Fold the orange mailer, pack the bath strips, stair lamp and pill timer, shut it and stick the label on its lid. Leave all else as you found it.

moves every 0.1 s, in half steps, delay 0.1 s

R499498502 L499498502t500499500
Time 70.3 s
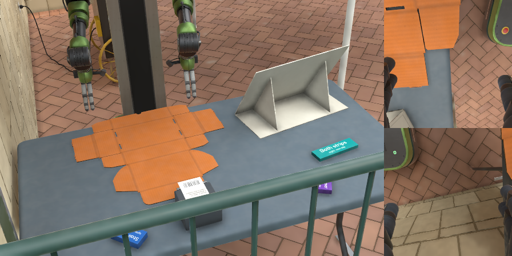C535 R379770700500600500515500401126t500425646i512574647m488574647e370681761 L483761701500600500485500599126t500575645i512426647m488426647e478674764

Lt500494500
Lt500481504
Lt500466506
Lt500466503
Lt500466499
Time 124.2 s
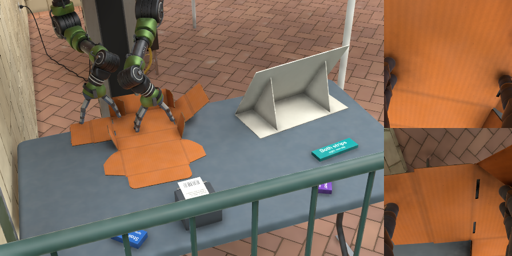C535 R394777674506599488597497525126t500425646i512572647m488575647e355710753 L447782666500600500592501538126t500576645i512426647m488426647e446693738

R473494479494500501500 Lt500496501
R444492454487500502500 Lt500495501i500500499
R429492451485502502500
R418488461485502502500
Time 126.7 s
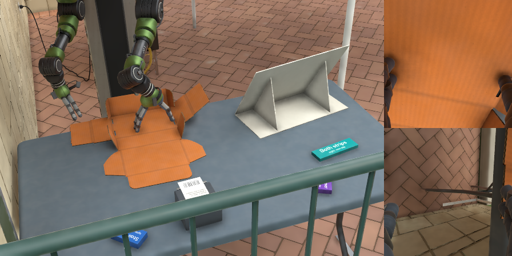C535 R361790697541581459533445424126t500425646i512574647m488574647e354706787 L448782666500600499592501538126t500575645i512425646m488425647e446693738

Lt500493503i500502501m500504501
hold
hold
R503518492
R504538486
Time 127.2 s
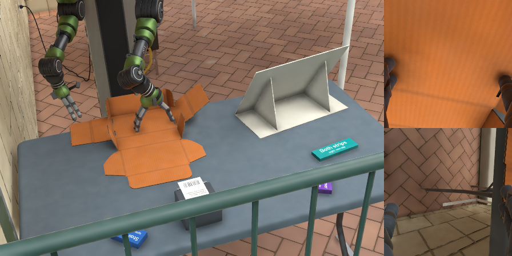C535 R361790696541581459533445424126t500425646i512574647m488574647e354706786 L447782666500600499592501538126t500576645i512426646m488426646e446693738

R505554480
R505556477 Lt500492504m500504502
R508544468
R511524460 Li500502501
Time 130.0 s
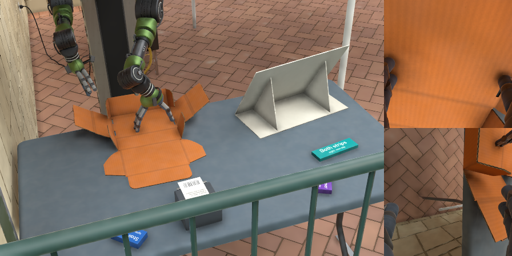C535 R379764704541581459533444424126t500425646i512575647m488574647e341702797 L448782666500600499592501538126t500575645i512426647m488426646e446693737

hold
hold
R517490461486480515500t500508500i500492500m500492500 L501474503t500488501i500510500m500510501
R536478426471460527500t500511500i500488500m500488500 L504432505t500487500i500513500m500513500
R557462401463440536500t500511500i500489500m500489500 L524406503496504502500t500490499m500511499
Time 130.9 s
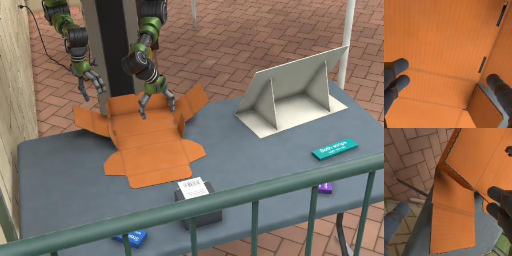C535 R388757686539582458572444458097t500442646i512556647m488556647e340708779 L454766665498600496594504535096t500558646i512444647m488444647e450699746

R550476378505424545500t500511500i500488500m500489500 L587454443505512496500t500489500i500511500m500512500
R545494375515434547500t500511500i500488500m500489500 L589482444511512502500t500489500i500512500m500512500
R543506374522444544500t500511500i500488500m500488500 L585508454515510509500t500489500i500512500m500512500
R542518375526454542500t500511500i500488500m500488500 L563516473513508510500t500489500i500512500m500512500
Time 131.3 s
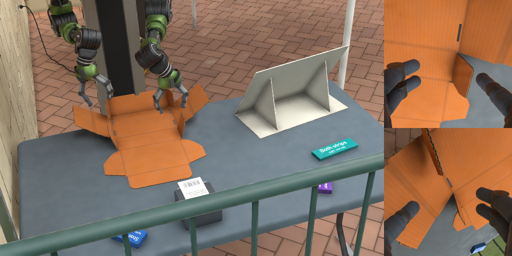C535 R397753666532591475594466497070t500456646i512542647m488542647e354710754 L468759657498600498596502528068t500544646i512458647m488459647e455695739

R542524380526460537500t500512500i500488500m500488500 Lt500488500i500512500m500512500
R541528389527468533500i500498500m500494500 Lt500498500i500501500m500501500
R537530398526474530500t500509498i500493499m500493499 Lt500486497i500511498m500510498
R530524422520482524500t500504500i500496500m500496500 Lt500495500i500504500m500504500
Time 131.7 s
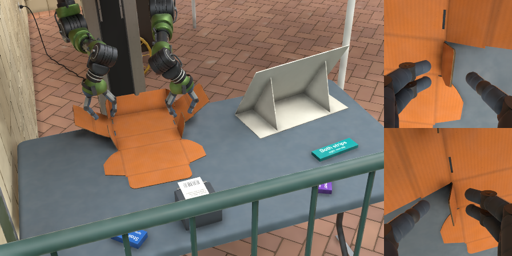C535 R405758646514599496598487518044t500469646i512529647m488529647e370702726 L476761654494600504597505525044t500532646i512470647m488471647e459690733

R516514456t500509497i500492498m500492498 Lt500491498i500507499m500507499
R505506484504496505500t500519494i500485496m500485496 Lt500482494i500515496m500515496
Rt500499500i500500501m500500501 Lt500501500i500499500m500499500
Rt500493503i500504502m500505502 Lt500507502i500496501
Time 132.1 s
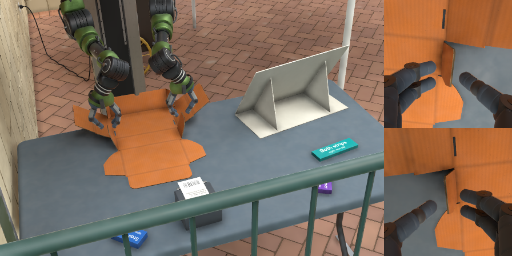C535 R408761635504600507597495525023t500481643i512521645m488520645e379692710 L476761653494600504597505525023t500519643i512479645m488480645e459690733

Rm500507502
Lm500496501
hold
hold
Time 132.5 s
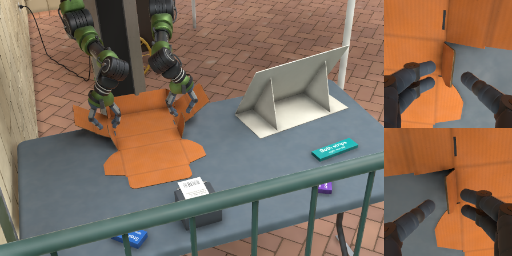C535 R408761636504600506597495525033t500474646i512524647m488524647e379692710 L476761654494600504597505525033t500526645i512476646m488476646e459690733

R500498504
hold
hold
hold
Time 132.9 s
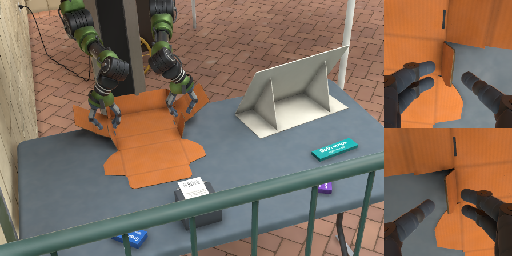C535 R408761636504600506597495525033t500474646i512524647m488525647e379692711 L476761654494600504597505525034t500526645i512476646m488475646e459690733

hold
R501518503t500506500i500495500m500495500 L499518502t500496500i500504500m500504500
R504534505 L499536502
R506548506t500506500i500495500m500495500 L499548502t500496500i500504500m500505500
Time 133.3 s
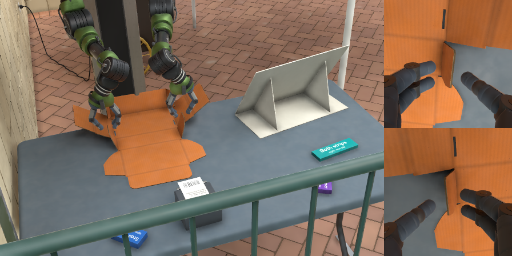C535 R408762636504600506597495525029t500477646i512522647m488523647e379692711 L476762654494600504597505525030t500524645i512477646m488477646e459690733

R509550505t500506500i500495500m500495500 L499548502t500496500i500504500m500504500
R507536504t500506500i500495500m500495500 L501534503t500496500i500504500m500504500
Rt500506500i500495500m500495500 L500518504t500496500i500504500m500504500
Rt500506500i500495500m500495500 Lt500496500i500504500m500504500
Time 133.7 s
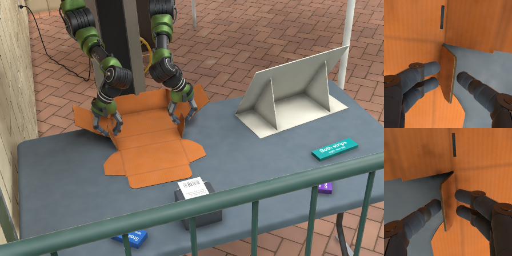C535 R409770636504600506597495525015t500484646i512516647m488517647e381690709 L476770654494600504597505525021t500519645i512482646m488482646e459688730

Rt500506500i500495500m500495500 Lt500496500i500504500m500504500
Rt500506500i500495500m500494500 Lt500496500i500504500m500504500
Rt500506500i500495500m500494500 Lt500496500i500504500m500505500
Ri500494500m500494500 Lt500496500i500504500m500505500
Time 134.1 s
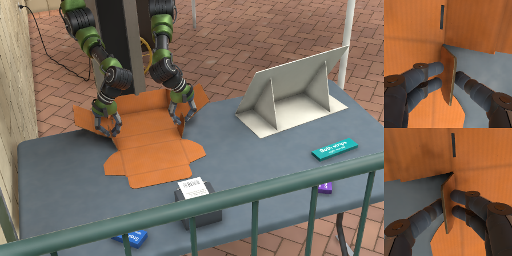C535 R409770636504600506597495525003t500491646i512511647m488511647e381690709 L476770654494600504597505525011t500515645i512487646m488486646e459688730

R501498503498500499500t500502499i500499499m500498499 L499498502497500501500t500496500i500504500m500505500
R505496510488500497500t500510495i500493497m500493497 L490496505488500497500t500496500i500504500m500505500
R510492518475500494500t500519489i500487493m500487493 L482492510475500494500t500496500i500504500m500505500
R512490526465500492500t500524486i500482492m500481491 L476490516466500491500t500501500i500504500m500502500
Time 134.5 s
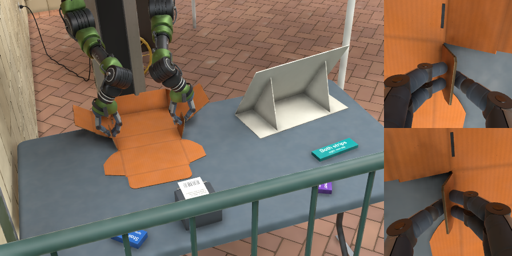C535 R410770637505600503597495525000t500493646i512509647m488509647e380691710 L476770653494600500597505525002t500510645i512491646m488492647e458689731

R509488527461500490500t500522487i500483492 L476490520461500490500t500499500i500499500
R505492526461500490500t500521488m500482491 L482492522461500490500t500491496i500505498m500507497
R501494522461500490500 L489496521461500490500t500482491i500511495m500513494
R496498521461500490500 L492500521461500490500t500478488i500516492m500518491
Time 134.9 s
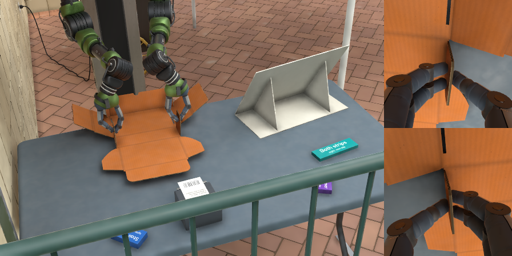C535 R412769640510598481596495526000t500495645i512509646m488509647e375701724 L472769656500598479597505524000t500509645i512493646m488493647e456700747

R496500521460500489500 L494502522461500490500i500516492
R495502523460500489500 L495502523461500490500m500518491
R494502525460500489500 L495504523460500489500
R492504524460500489500 L494504525460500489500
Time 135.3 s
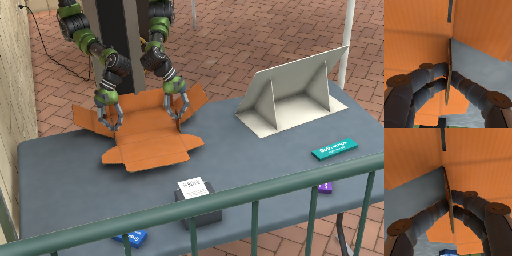C535 R411769643515590460596495527000t500495645i512509646m488509647e368706737 L471769659506590458597505523000t500508644i512493645m488493647e455706762

R493506526460500489500 L493508526461500490500
R491512534461498490500m500481490 L491512534463500491500
R489516540466498491500 L489516540466500491500
R491516534 L493518534
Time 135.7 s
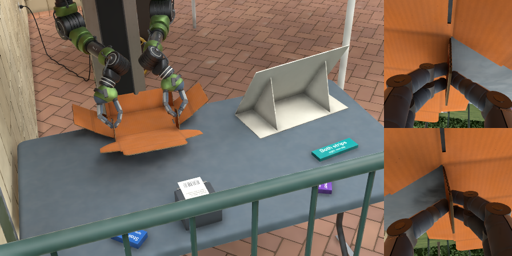C535 R410768647521578441596496528000t500495644i512509646m488509647e360709747 L470768662510578438597504522000t500508644i512494645m488494647e455709776

R494516522489500498500 L496518521489500495500
hold
Rt500519489i500482492
R496514502
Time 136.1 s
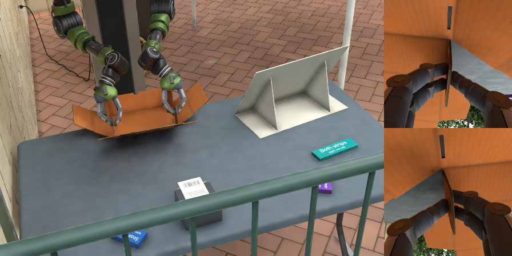C535 R410768650523572434596496529000t500495644i512509646m488509647e356710753 L469768665512572432598504521000t500507644i512493645m488494646e455710783

hold
R492514509508500503500t500515492i500486493m500484492 L498516511508500503500t500484492i500512495m500515493
R489514521516500505500t500513494i500488495m500486493 L494514522518500504500t500487494i500510496m500513494
R487514529526500507500t500511495i500489495m500487494 L491516530526500507500t500489495i500509496m500511495
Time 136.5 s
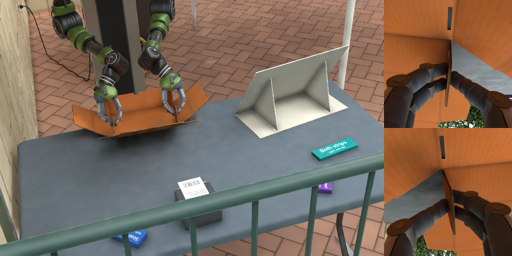C535 R410768650523573435596496529000t500495644i512509646m488509646e356710753 L469768666512573432598504521000t500508644i512493646m488494646e455710783

R487516529532500508500t500510496m500488495 L491518530532500508500t500490495i500509496m500510495
R489518526536500510500t500509496i500489495m500489495 L493520526537500509500t500491496i500508496m500510496
R492520524536500510500t500508497i500490496m500489496 L495520523537500509500t500492497i500508497
R494522522538500512500m500490496 L496522521537500509500i500507497m500509497
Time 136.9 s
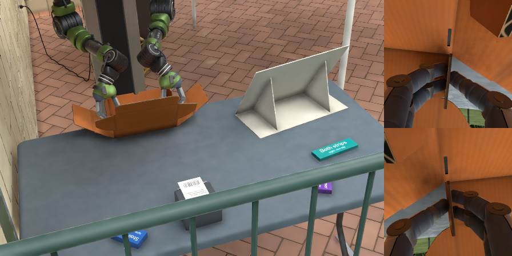C535 R408770655519583448596495528000t500494645i512509647m488509646e356710752 L468770670508583445597504522000t500508644i512493646m488493646e455710782

R494524522538500512500t500508497 L496524521537500509500
R493526519536500510500i500491496m500491497 L496526518537500509500t500492497
R494528517537500509500t500508497 L497528517537500509500t500493497
R499526506531500507500 L500526507530500509500
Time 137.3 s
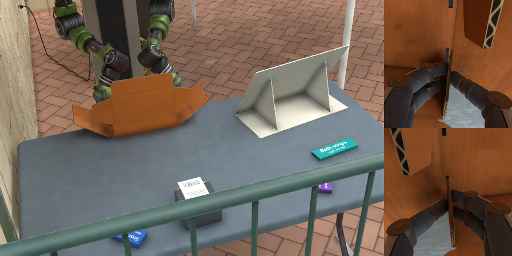C535 R407773658514593465596495527000t500494645i512509647m488509646e360710748 L467774674504593463597505523000t500508644i512493646m488493646e455709777

R506518487520498505500 L508518491520498505500
R513510468m500492497 L513510475510496504500
R516506458506496501500 L517506466506496501500
R518504455 L518506464504494500500
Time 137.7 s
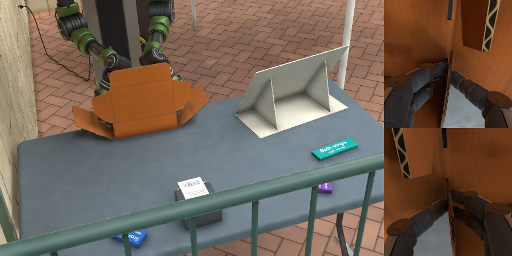C535 R408776656512596475596495527000t500494645i512509647m488509646e364708742 L468776673502596472597505524000t500508644i512493646m488493646e455708770

R518504455502496501500 L518504464
R518504455502496501500 L518504464502494501500
R518504455502496501500 L518504464
R514502462502496501500 L515502469500496500500
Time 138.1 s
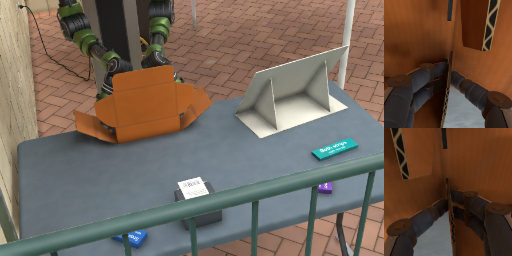C535 R411776649513596476595495530000t500494645i512509647m488509646e369706735 L471776666502596473596505527000t500508644i512493646m488493646e455706762

R510504476 L510504480
hold
hold
hold
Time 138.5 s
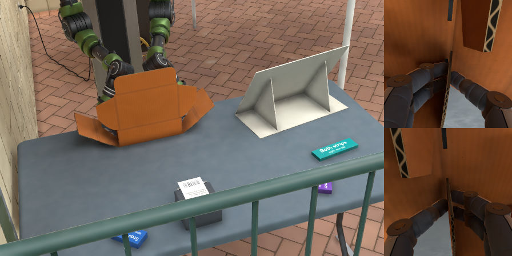C535 R413776645513596476595495531000t500494645i512509647m488509646e372704731 L472776663503596473596505528000t500508644i512493646m488493646e455704758

Rt500506498i500493497m500494498 L502508501t500491496i500509495m500511495
Rt500502499i500498499m500498499 L502512501t500482491i500516491m500518491
Rt500499500i500501500m500501500 L502516501t500475485i500522488m500524487
Rt500498500i500502500m500502500 L503520499t500475485i500522488m500524487
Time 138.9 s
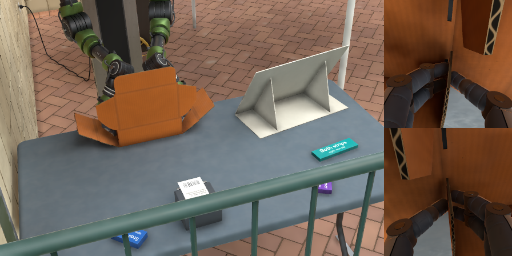C535 R413776645513596476595495531000t500493645i512510647m488509646e372704731 L472776663503596473596505528000t500507644i512494645m488493646e455704758

Rt500497500i500503500m500503500
R499494502t500496500i500504500m500504500
R496470507t500487500i500511500m500512500 L502510501i500522487
R492444514t500480500i500518500m500519501
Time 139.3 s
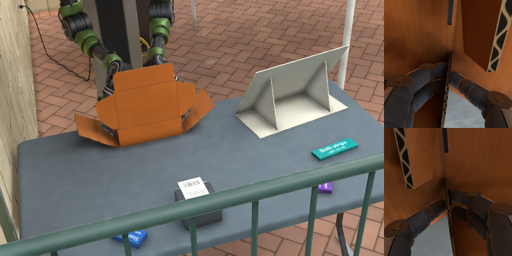C535 R413776645513596477595495531008t500489646i512514647m488513646e372704731 L472778663503596472596505528000t500507643i512494646m488494645e455704758

R490426520t500476500i500521500m500523501
R483420520500502500500m500515500
R452428520499516497500
R418438515499530494500
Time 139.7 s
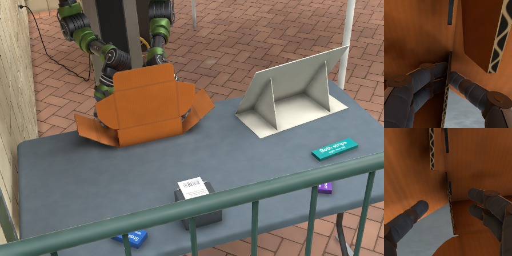C535 R411764648513596476595495530053t500465646i512534647m488535647e369705734 L472778663503596472596505528000t500507643i512494646m488494645e455704758

R389452516500538488500t500499500
R375460512504538482500
R368470512509536475500
R368480512511534474500
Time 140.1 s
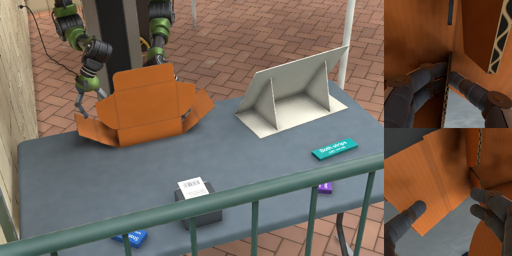C535 R392756650515595474599487510056t500463646i512536647m488536647e361708740 L472778663503596472596505528000t500507643i512494646m488494645e455704758

R368492512513532480500
R371506512511530486500
R373520508509530494500
R382530504506528499500 Lt500476486i500523486m500523488
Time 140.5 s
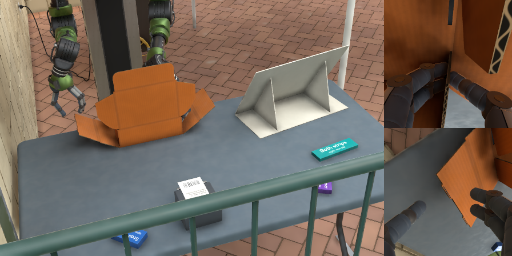C535 R370755652523595477596475490056t500463646i512536647m488536647e354709745 L472778663503596472596505528000t500507643i512494646m488494645e455704758

R416526502503520502500
R456522503
R486548500501504503500
R497580501
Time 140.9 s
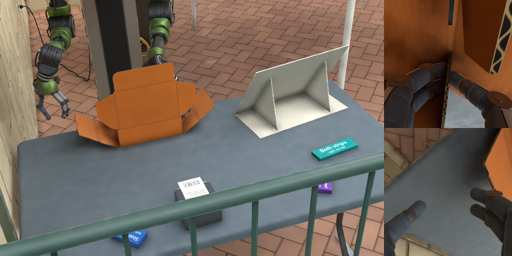C535 R357759652520595477595475480056t500463646i512536647m488536647e352710746 L472778663503596472596505528000t500507643i512494646m488494645e455704758

R502572501
R502542504
hold
hold
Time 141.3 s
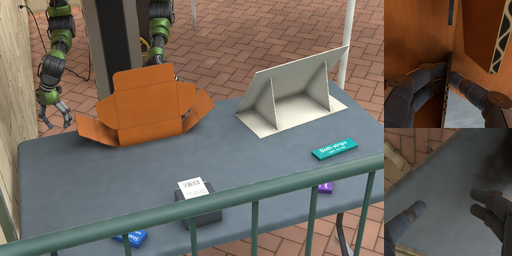C535 R357770652520595477595476479056t500463646i512536647m488536647e352710747 L472778663503596472596505528000t500507643i512494646m488494645e455704758

R502500501
hold
R507498500t500492500i500508500m500508500
R519498500t500483500i500516500m500517500
R530488505497504498500t500482500i500518500m500518500
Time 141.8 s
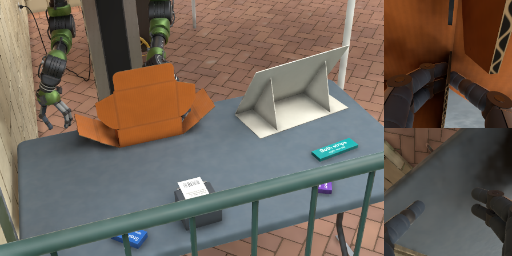C535 R357770652520595477595476479065t500459646i512540647m488540647e352710747 L472778663503596472596505528000t500507643i512494646m488494645e455704758

R537474513495510492500
R541464521490516489500i500507499
R544460525487520487500i500504499 Li500524486m500522489
R549462528486524484500i500501499
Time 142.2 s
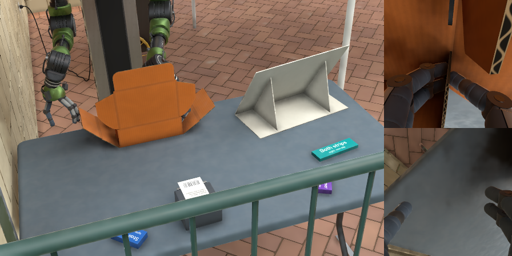C535 R363766654522594472592471474094t500444646i512555647m488555647e352710749 L472778663503596472596505528000t500507643i512494646m488494645e455704758

R551466532488526481500
R563474535492528479500
R579484540495530478500
R593492544498532477500
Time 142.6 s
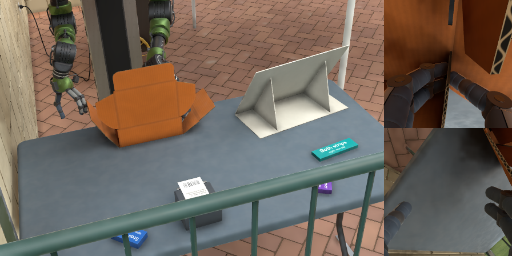C535 R373760659526589462584460463095t500444646i512555646m488555647e351711756 L472778663503596472596505528000t500507643i512494646m488494645e455704758

R598492547500534477500
R600494548502536478500
R598500547506536478500 Lt500476487i500524485
R589506543506536478500i500501501
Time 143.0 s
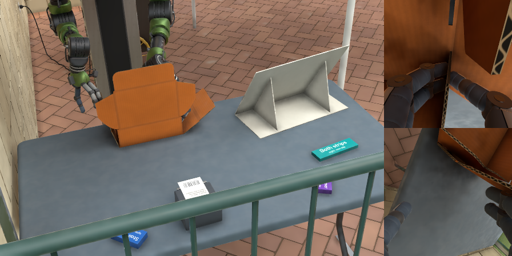C535 R389759666529585456569450447095t500444646i512555646m488555647e350711760 L472778663503596472596505528000t500507643i512494646m488494645e455704757

R574514536508536479500
R555516529508536479500
R540514523510534480500i500502500
R532510517513534480500
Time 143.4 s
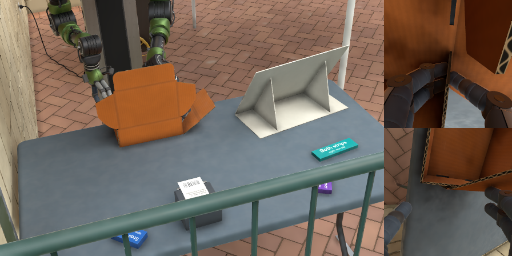C535 R400761672529584453549445432094t500444646i512554647m488555647e350711760 L472778663503596472596505528000t500507644i512494645m488494645e455704757

R526506511513532480500
R523504509512530481500i500503499
R522502506512528484500
R517502506509522489500
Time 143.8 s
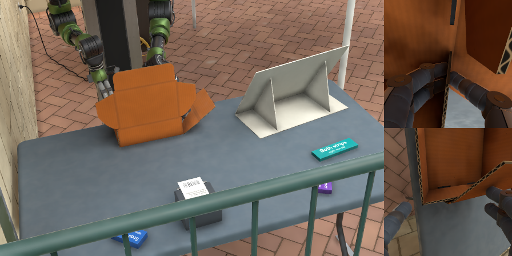C535 R405762674530583453528446421095t500444646i512556647m488555647e349711761 L472778663503596472596505528000t500507644i512494645m488494645e455704757

Li500525484
R504500500502504497500
Ri500499501
hold
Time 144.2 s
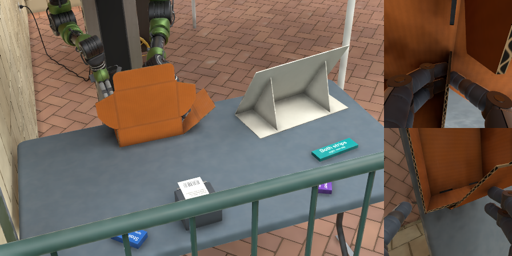C535 R406762675530583454519447417096t500444646i512558646m488555647e350711760 L472778663503596472596505528000t500507644i512494645m488494645e455704757

Ri500498501
R502500497t500503500i500495500m500496500
R509498485t500511500i500488500m500488500
R516496470499500502500t500511500i500488500m500488500
R517496461t500511500i500487501m500488500
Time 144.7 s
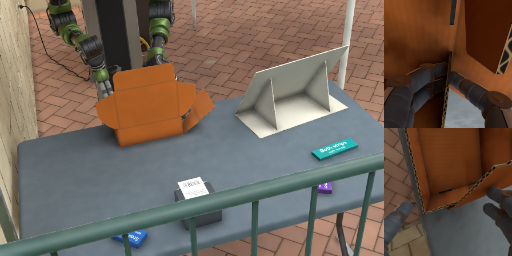C535 R407762674530583453519447417089t500447646i512555646m488551647e350711760 L472778663503596472596505528000t500507644i512494645m488494645e455704757

R515496457t500501500i500487501m500490500
R513498461t500497500i500489500m500495500
R510498469i500495500m500496500
R510498480i500495500
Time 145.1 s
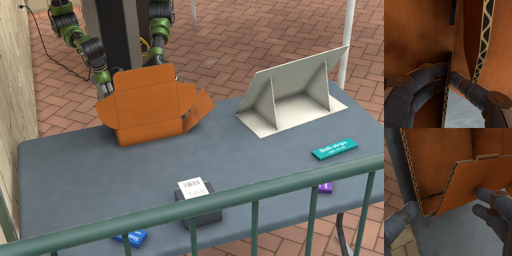C535 R409761668529583453518447417070t500453646i512541647m488538647e353710754 L472778663503596472596505528000t500507644i512494645m488494645e455704757

R508500491501496503500t500514499i500492500m500491499
R509502501498492503500t500528496i500483498m500482497
R512504507497490505500t500532494i500479496m500480495
R517506511497486505500t500519497i500485497m500490498
